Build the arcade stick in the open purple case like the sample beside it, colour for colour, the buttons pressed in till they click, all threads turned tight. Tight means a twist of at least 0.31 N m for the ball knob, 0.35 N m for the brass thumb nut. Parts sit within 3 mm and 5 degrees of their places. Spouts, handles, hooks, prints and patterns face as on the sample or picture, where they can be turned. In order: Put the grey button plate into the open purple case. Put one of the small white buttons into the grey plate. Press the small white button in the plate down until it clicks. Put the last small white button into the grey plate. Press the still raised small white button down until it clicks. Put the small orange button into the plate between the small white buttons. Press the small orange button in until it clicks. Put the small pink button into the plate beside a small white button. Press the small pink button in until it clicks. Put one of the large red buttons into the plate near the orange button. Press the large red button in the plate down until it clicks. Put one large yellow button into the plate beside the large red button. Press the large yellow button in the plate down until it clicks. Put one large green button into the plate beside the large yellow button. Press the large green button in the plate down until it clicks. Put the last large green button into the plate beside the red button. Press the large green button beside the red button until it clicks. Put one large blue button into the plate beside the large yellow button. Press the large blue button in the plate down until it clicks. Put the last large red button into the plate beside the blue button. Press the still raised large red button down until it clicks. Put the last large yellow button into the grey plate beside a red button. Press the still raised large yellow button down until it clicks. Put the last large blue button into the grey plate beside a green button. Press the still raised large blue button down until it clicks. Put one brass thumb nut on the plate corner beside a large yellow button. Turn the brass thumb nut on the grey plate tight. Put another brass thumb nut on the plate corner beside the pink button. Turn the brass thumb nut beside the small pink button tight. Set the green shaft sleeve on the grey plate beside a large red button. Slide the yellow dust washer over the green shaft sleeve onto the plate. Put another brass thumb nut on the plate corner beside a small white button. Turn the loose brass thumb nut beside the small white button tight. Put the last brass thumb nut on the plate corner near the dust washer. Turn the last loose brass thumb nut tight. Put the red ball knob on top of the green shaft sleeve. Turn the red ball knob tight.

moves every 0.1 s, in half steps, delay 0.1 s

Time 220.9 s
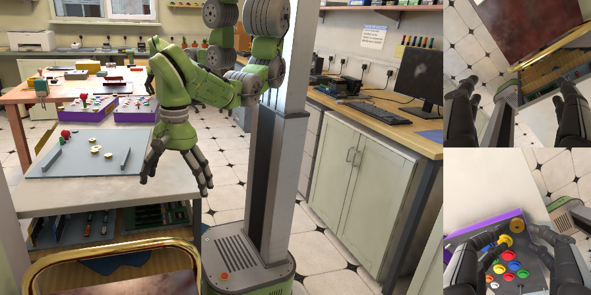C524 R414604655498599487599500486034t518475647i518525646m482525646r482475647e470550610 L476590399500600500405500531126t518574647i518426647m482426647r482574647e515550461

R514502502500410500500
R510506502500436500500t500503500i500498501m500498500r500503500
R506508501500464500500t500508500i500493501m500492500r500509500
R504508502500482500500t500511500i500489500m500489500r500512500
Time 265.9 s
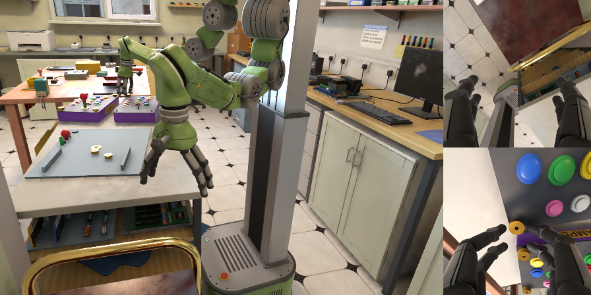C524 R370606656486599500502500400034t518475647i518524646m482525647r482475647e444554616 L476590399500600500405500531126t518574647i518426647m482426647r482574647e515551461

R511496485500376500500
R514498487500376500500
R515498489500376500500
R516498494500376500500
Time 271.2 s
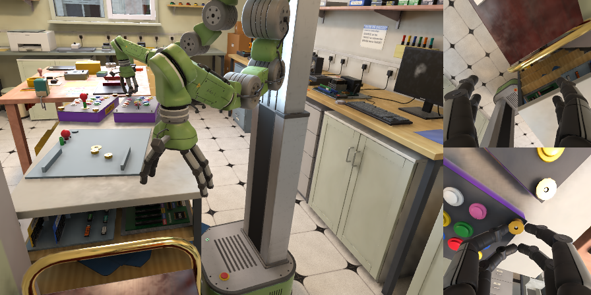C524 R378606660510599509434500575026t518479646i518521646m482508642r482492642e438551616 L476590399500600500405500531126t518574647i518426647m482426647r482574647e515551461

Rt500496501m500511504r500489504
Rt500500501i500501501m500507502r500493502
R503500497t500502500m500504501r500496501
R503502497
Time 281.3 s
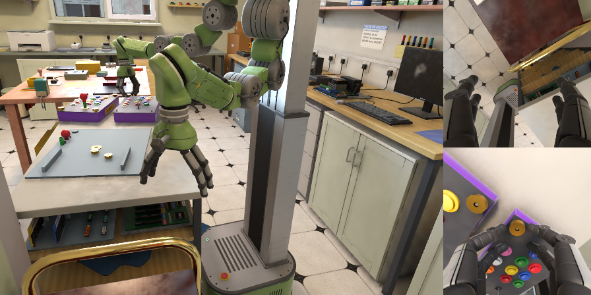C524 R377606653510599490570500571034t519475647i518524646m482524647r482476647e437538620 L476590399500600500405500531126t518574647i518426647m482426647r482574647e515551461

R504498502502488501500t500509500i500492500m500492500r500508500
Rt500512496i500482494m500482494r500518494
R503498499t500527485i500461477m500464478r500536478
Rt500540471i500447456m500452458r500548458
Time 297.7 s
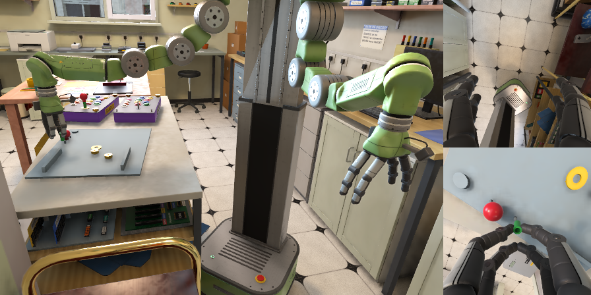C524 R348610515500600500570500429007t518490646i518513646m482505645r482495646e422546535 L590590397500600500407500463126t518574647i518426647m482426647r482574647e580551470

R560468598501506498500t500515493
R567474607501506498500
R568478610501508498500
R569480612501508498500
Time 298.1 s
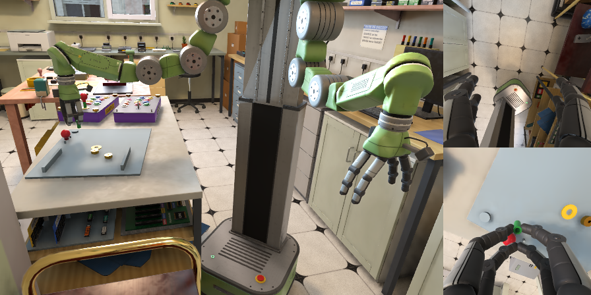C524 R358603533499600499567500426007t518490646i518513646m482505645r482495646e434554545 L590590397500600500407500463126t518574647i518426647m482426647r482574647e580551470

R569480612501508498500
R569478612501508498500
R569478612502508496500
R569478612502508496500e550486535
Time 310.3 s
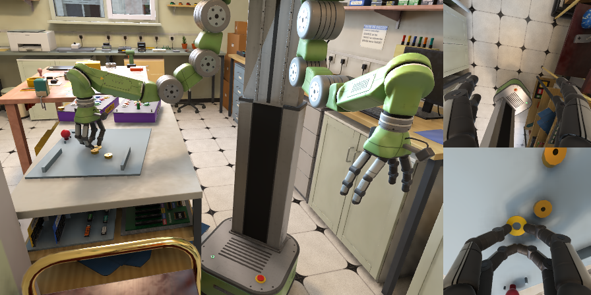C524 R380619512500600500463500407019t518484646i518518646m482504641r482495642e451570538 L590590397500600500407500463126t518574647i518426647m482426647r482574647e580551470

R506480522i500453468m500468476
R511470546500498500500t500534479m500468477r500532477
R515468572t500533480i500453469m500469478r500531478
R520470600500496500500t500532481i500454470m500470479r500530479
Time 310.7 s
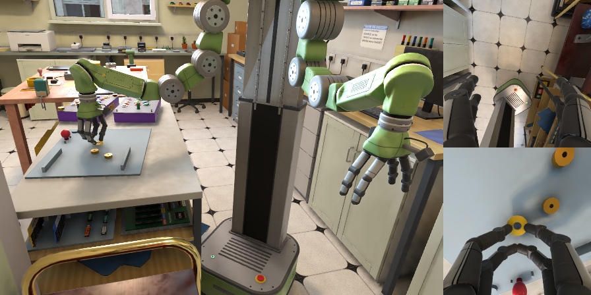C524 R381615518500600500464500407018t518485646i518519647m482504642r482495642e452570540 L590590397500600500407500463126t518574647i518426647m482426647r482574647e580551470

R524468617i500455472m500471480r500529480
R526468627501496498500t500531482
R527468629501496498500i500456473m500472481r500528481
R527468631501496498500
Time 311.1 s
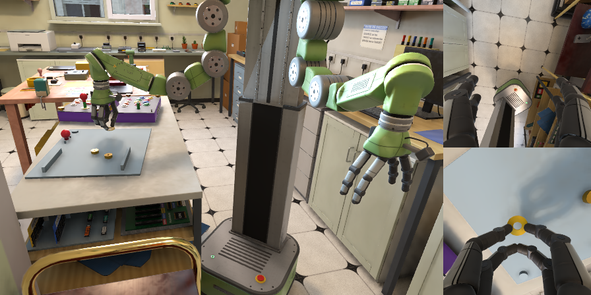C524 R386608542500600499466499406018t518485646i518520647m482505642r482495642e458569549 L590590397500600500407500463126t518574647i518426647m482426647r482574647e580551470

R527468631503496499500t500530483i500457473m500473482r500527482
R527466631503496499500
R527466631501496498500t500529484i500457474
R526466633501496498500m500474483r500526483
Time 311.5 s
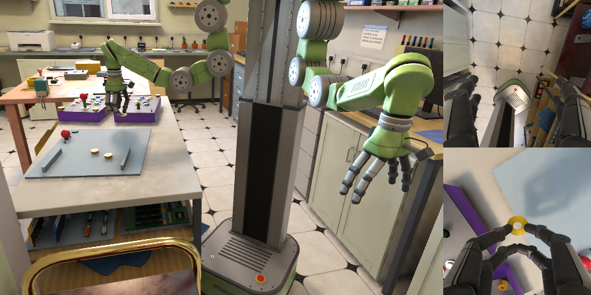C524 R391601568500600499469499405018t518485646i518520647m482505642r482495642e463565556 L590590397500600500407500463126t518574647i518426647m482426647r482574647e580551470

R527470629503494499500i500458475
R523474619
R521480603502496501500
R516488581
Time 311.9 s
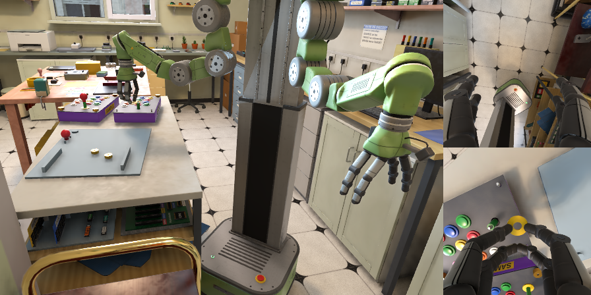C524 R395596593500600499472499404018t518485646i518520647m482505642r482495642e462559564 L590590397500600500407500463126t518574647i518426647m482426647r482574647e580551470

R514498558
R508504532
R503508512
R501504503t500528485i500459476m500475484r500525484
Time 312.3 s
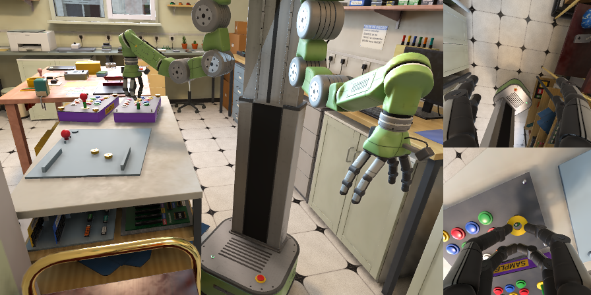C524 R398596603500600499473499404018t518485646i518520647m482505642r482495642e462557569 L590590397500600500407500463126t518574647i518426647m482426647r482574647e580551469

hold
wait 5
R501500503
hold
R500502504
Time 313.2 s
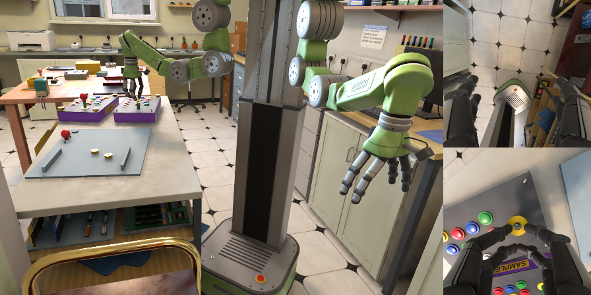C524 R397596603500600500473500404018t518485646i518520647m482505642r482495642e462558569 L590590397500600500407500463126t518574647i518426647m482426647r482574647e580551470

R501504503e502496501
R501508503e502496501
R502510501e503502499
R504512502e502508501
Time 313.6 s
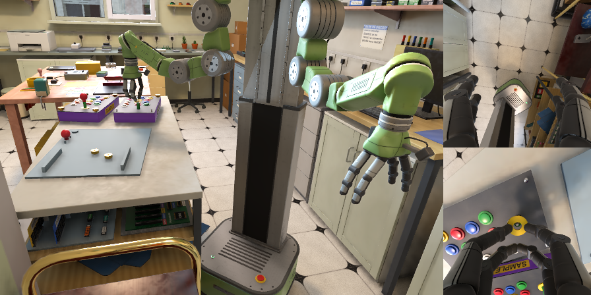C524 R397597604500600500473500404018t518485646i518520647m482505642r482495642e462557569 L590590397500600500407500463126t518574647i518426647m482426647r482574647e580551470

R502510501e502508501
R502510501e501504498
R502510501
R502510501
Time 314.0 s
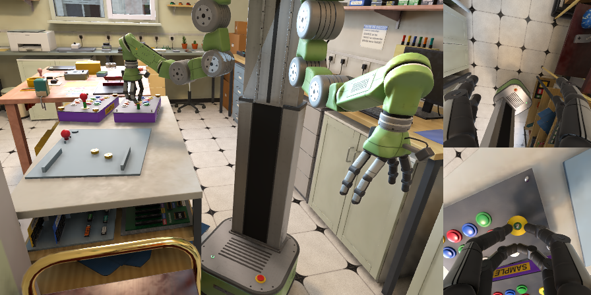C524 R397600604500600500473500404018t518485646i518520647m482505642r482495642e462559568 L590590397500600500407500463126t518574647i518426647m482426647r482574647e580551470

R502510501
R501512503
R501512503
R502510501
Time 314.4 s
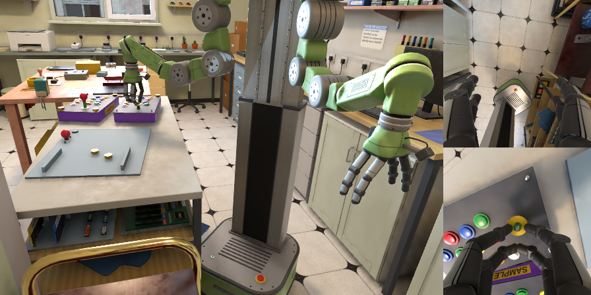C524 R397602604500600500473500404018t518485646i518520647m482505642r482495642e462560568 L590590397500600500407500463126t518574647i518426647m482426647r482574647e580551470

R502510501
R502512501
R501512503
R502512501
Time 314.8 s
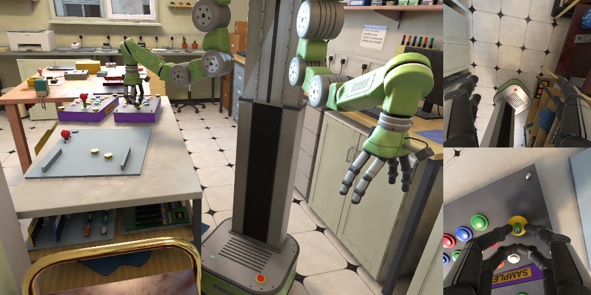C524 R397604604500600500473500404018t518485646i518520647m482505642r482495642e463561568 L590590397500600500407500463126t518574647i518426647m482426647r482574647e580551470

R502510501
R502510501
hold
R502502501
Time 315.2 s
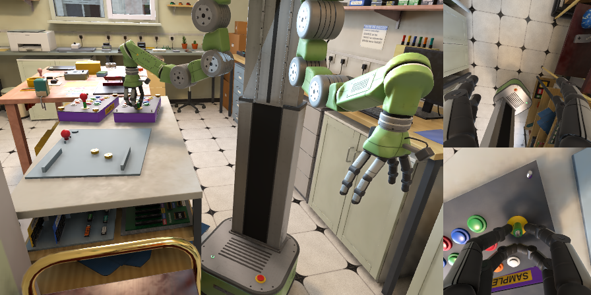C524 R397607604500600500473500404018t518485646i518520647m482505642r482495642e463563568 L590590397500600500407500463126t518574647i518426647m482426647r482574647e580551470

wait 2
Rt500526486i500461478m500477486r500523486
Rt500514493i500475488m500491495r500509495
Rt500496499i500497497m500512503r500488503
Rt500487500i500508499m500523504r500478504
Rt500486500i500511500m500522504r500479504
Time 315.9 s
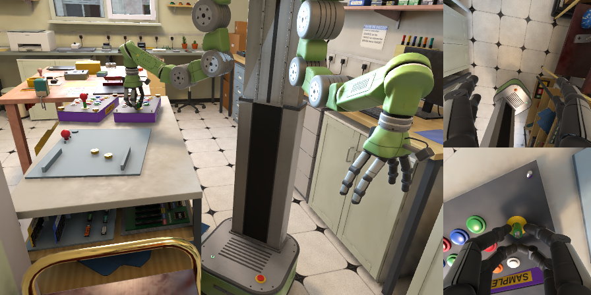C524 R397607604500600500473500404019t518483646i518518646m482508643r482491643e463563568 L590590397500600500407500463126t518574647i518426647m482426647r482574647e580551470

Rt500488501
Rt500496501i500505501
hold
Rt500502500
Ri500499500r500499500
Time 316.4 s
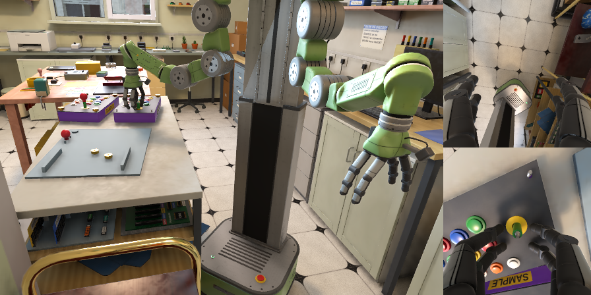C524 R397607604500600500473500404041t518472647i518529647m482528646r482473646e463563568 L590590397500600500407500463126t518574647i518426647m482426647r482574647e580551470

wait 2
R502482501
R501464498500498500500t500503500i500497500m500498500r500502500
R501446487500496500500t500504499i500493499m500494499r500506499
R501440468500492500500t500515495i500478493m500478493r500522493
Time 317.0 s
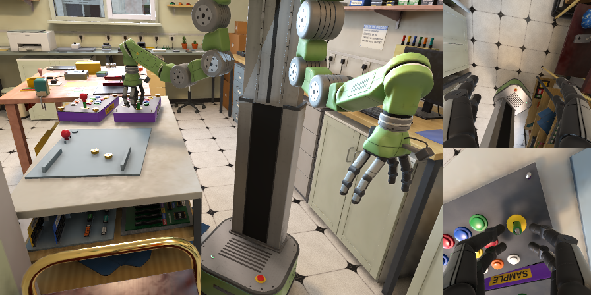C524 R397603603500600500474500403038t518474646i518527647m482527646r482473646e463560568 L590590397500600500407500463126t518574647i518426647m482426647r482574647e580551470

R500458428500482500500t500502500i500497500m500497500r500503500
R502486390498472499500t500497502i500504502m500504502r500496502
R502506368499466497500t500493503
R501512366500464500500i500506501e532498457 Le500502500
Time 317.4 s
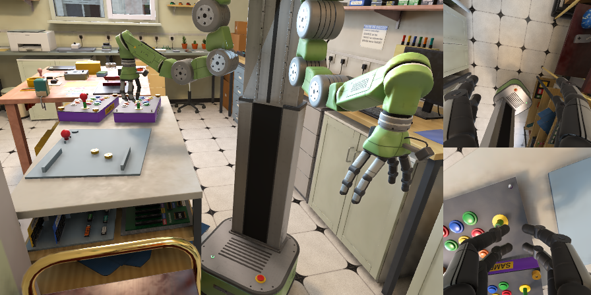C524 R397596590500600500485500401024t518478646i518519645m482519645r482481645e465558563 L590590397500600500407500463126t518574647i518426647m482426647r482574647e580551470

R502516364498464499500m500502500r500498500e527504462
R502516364498464499500e519510467
R502516364498466499500e510512472
R501514366497466501500
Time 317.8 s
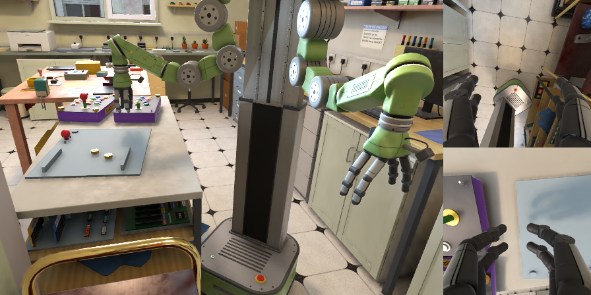C524 R398599562500600501511501401033t518475647i518525646m482525647r482475647e471559555 L590590397500600500407500463126t518574647i518426647m482426647r482574647e580552469

R502516364497464501500
R502516364498464499500
R502516364498466499500
R501516366496466500500
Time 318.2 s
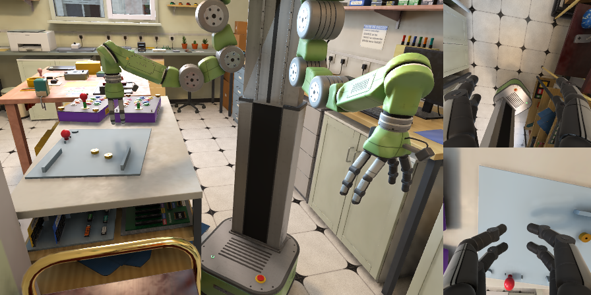C524 R398602534500600501535501406033t518475647i518525646m482525646r482475647e470561549 L590590397500600500407500463126t518574647i518426647m482426647r482574647e580552469

R503516366496464500500
R502514368497466501500
R504512380497470501500
R503512397497474501500
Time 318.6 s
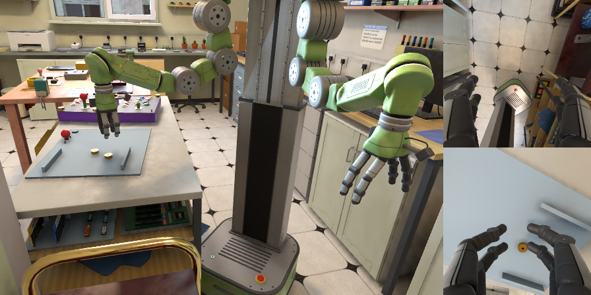C524 R399605506500600501557501418033t518475647i518525646m482525646r482475647e465562540 L590590397500600500407500463126t518574647i518426647m482426647r482574647e580552470

R502512420497478501500
R501510442497484501500
R501508468498490499500
R501506487
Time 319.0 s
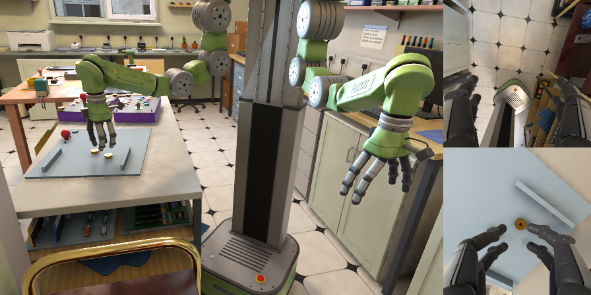C524 R400608488500600501569500428033t518475647i518525646m482525646r482475647e461562532 L590590397500600500407500463126t518574647i518426647m482426647r482574647e580552470

R498504499
R499502502
hold
hold
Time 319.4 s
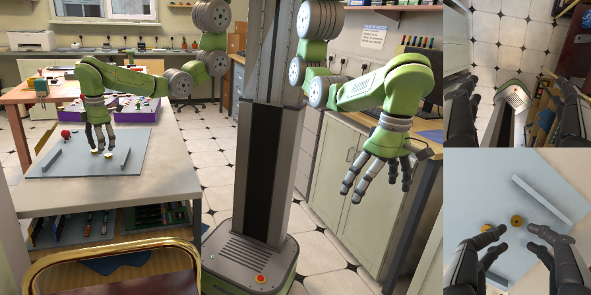C524 R400609486501600500570500429033t518475647i518525646m482525646r482475647e460562531 L590590397500600500407500463126t518574647i518426647m482426647r482574647e580552470

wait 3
R501508503
R503518503
R503526503
R501530503
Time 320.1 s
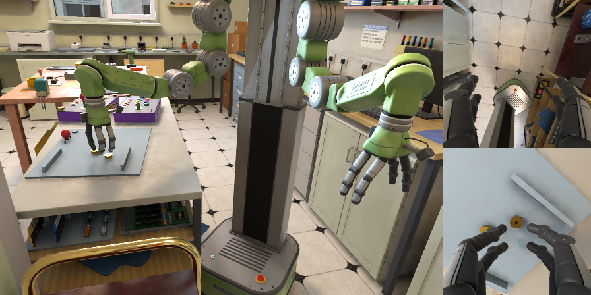C524 R400611486501600500570500429033t518475647i518525646m482525646r482475647e460563531 L590590397500600500407500463126t518574647i518426647m482426647r482574647e580552470

R501528503
R501524503t500503500i500498500m500497500r500503500
R501516503t500509500i500492500m500492500r500508500
R501508503t500507500i500494500m500494500r500506500
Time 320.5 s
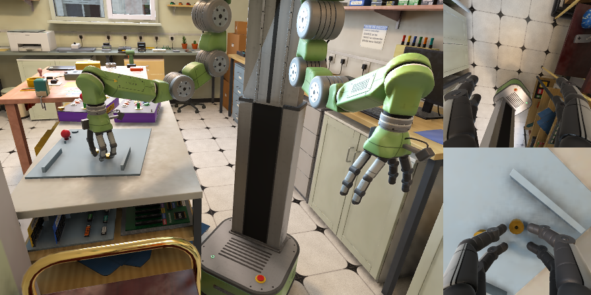C524 R400617486501600500570500429033t518476647i518525646m482525646r482475647e461566532 L590590397500600500407500463126t518574647i518426647m482426647r482574647e580552470

Rt500505498i500492498m500493498r500507498
R501502503t500508496i500486495m500487495r500513495
Rt500514493i500478490m500480491r500520491
Ri500479491
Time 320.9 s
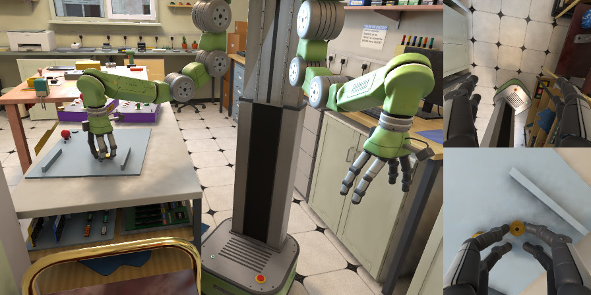C524 R400618487501600500570500429023t518481646i518520646m482515645r482485645e461566532 L590590397500600500407500463126t518574647i518426647m482426647r482574647e580552470

Rt500516494i500478491m500489495r500512495
Rt500511497i500485495m500498500r500502500
R501496503t500507499i500491498m500504503r500496503
R501486509499496502500m500503502
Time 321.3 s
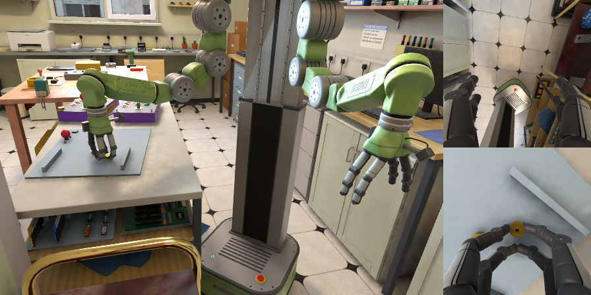C524 R400618486501600500570500429021t518482646i518519645m482506641r482494641e461566532 L590590397500600500407500463126t518574647i518426647m482426647r482574647e580552470

R498476519499490502500i500490497r500497501
R494472539500476500500i500489497r500499500
R493476562501460498500
R491480587500444500500
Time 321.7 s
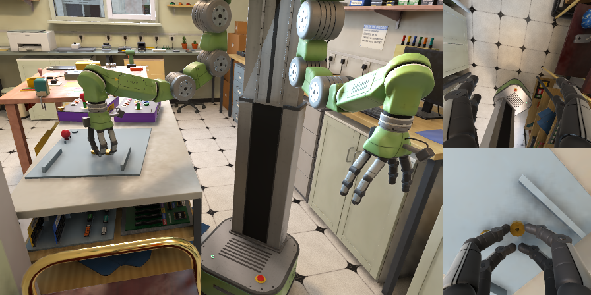C524 R399615490500600500576500435022t518482647i518520646m482509643r482491643e462565534 L590590397500600500407500463126t518574647i518426647m482426647r482574647e580552470

R489480606500434500500t500509497i500487496m500498499r500502499
R490482615500428500500t500510496i500484495m500496498r500505498
R490482620502426501500t500512495i500482493m500494497r500507497
R491484622502426501500t500514494i500480492m500493497r500507497
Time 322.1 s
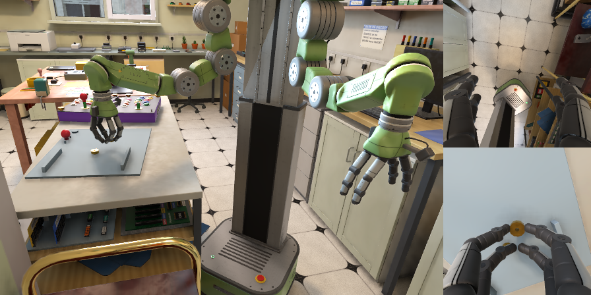C524 R397611510500600499596500473022t518482647i518519646m482508643r482492643e466563542 L590590397500600500407500463126t518574647i518426647m482426647r482574647e580552470

R490484624503424499500t500515494i500478491m500491496r500508496
R490484624503424499500i500477491m500491496r500509496
R489484628502424501500i500477490
R489484628502426501500t500515493
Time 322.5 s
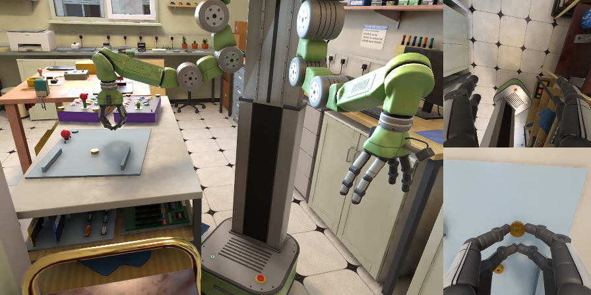C524 R395607535500600500596500526020t518483646i518519646m482506642r482494642e469558549 L590590397500600500407500463126t518574647i518426647m482426647r482574647e580552469

R488484630502426501500e488484528
R487482632502424501500e478492530
R486484629502426501500e473492532
R486486618502432501500e471486531
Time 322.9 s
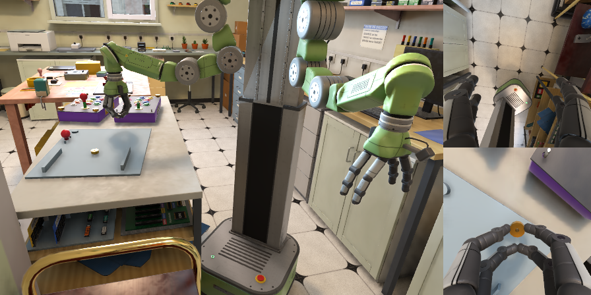C524 R392604561500600499570501571020t518483646i518519646m482506642r482494642e468555555 L590590397500600500407500463126t518574647i518426647m482426647r482574647e580552469

R488488604503442499500e471490531
R491494581502454501500
R492498560502466501500
R497504533502480501500t501512496i500481493m500495498r500505498
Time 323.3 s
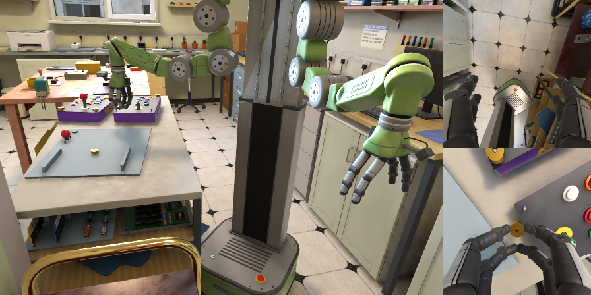C524 R389602583500600500535500594020t518483646i518519646m482506642r482494642e462553561 L590590397500600500407500463126t518574647i518426647m482426647r482574647e580552469

R499504513t501511496i500483494m500497499r500503499
R501504503500498500500t500506498i500490497m500503501r500496501
Rm500503501
hold
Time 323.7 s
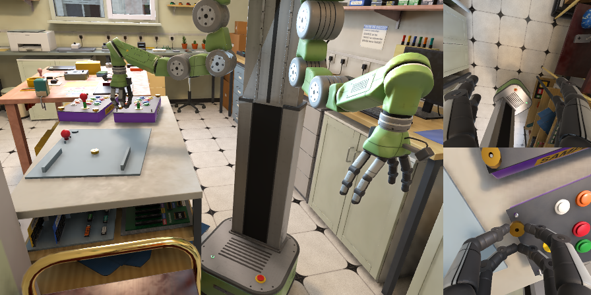C524 R388603587500600500527500596021t519482646i518519646m482507642r482493642e461552563 L590590397500600500407500463126t518574647i518426647m482426647r482574647e580552469

hold
hold
hold
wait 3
R491500505
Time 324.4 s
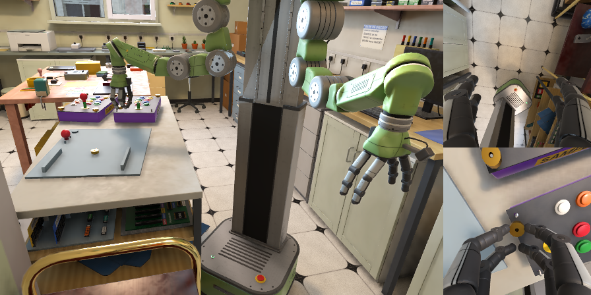C524 R388603587500600500527500596022t518481646i518519646m482509643r482490643e460552563 L590590397500600500407500463126t518574647i518426647m482426647r482574647e580552469

R482500507
R480500507
R482500506
R489500504
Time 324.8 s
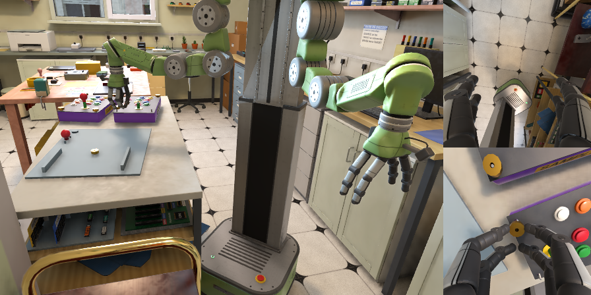C524 R385603588500600500527500596022t518481646i518519646m482509643r482490643e457552564 L590590397500600500407500463126t518574647i518426647m482426647r482574647e580552469

hold
R502502501
R504504502
R502510501
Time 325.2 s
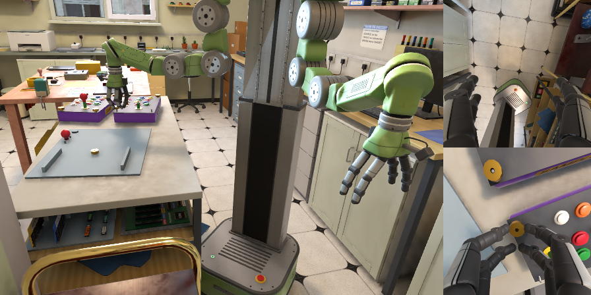C524 R384604588500600500527500596022t518481646i518519646m482509643r482490643e456552564 L590590397500600500407500463126t518574647i518426647m482426647r482574647e580552469

R502514501
R502512501
hold
Rt500508498i500488496m500499500r500502500
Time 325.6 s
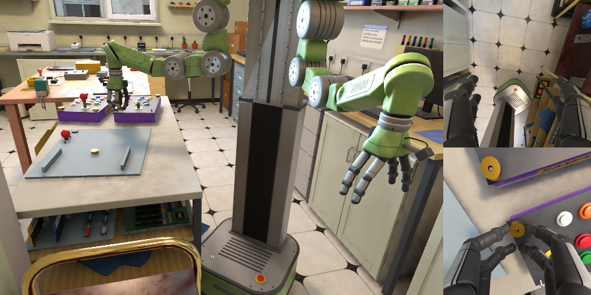C524 R384606588500600500527500596021t518482646i518519646m482509643r482490643e456553564 L590590397500600500407500463126t518574647i518426647m482426647r482574647e580552469

Rt500509497i500486495m500497499r500504499
R502502501500508500500t500512495i500483493m500494497r500507497
R498502495500548500500t500513495i500480492m500492496r500508496
R496502489500590500500t500515494i500479491m500491496r500509496
R492500488500614500500i500478491m500491496r500509496
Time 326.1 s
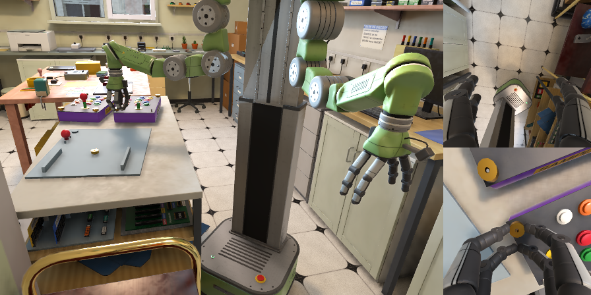C524 R384606588500600500538500592020t518482646i518518646m482506642r482494642e456554564 L590590397500600500407500463126t518574647i518426647m482426647r482574647e580552469

R489500491500620500500
R485502494500620500500
R486502496500618500500
R485500500497618501500
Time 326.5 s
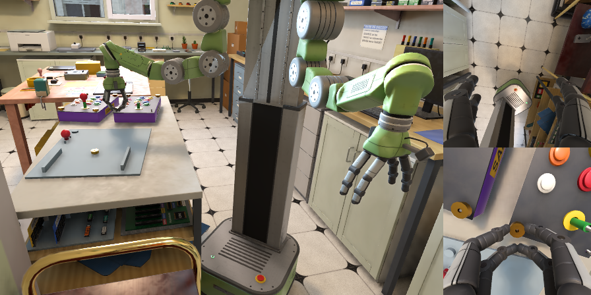C524 R381606586500600501594500535020t518483646i518518646m482506642r482494642e454557564 L590590397500600500407500463126t518574647i518426647m482426647r482574647e580552469

R483500504497620501500
R484502506500620500500
R487500510500618500500
R488500512500618500500
